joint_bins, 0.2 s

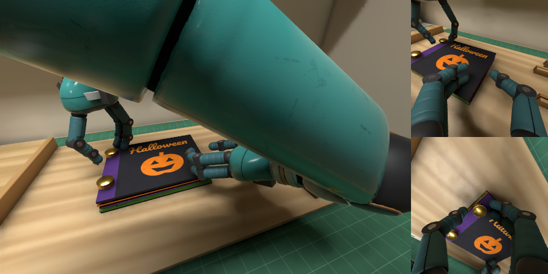R joints 98 12 -85 50 -86 78 -81, 529 67 52, -2 0 -100, 75 -66 -1, 39, tips 0 -30 146, 12 26 147, -12 25 147. L joints 97 -16 -107 65 -139 108 46, 449 -115 56, 83 43 -37, 45 -89 -1, 38, tips 0 28 146, 12 -27 147, -12 -27 147. Torso joints 470. Base. Head -19 30. Camera 193 -29 246, 82 -28 -50, -32 -95 0

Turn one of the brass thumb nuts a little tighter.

132 133 129 138 129 131 134 69 128 129 128 128 127 128 128 128 128 128 128 128 128 128 128 128 81 128 128 128 128 128 128 128 128 128 128 128 128 128 128 128
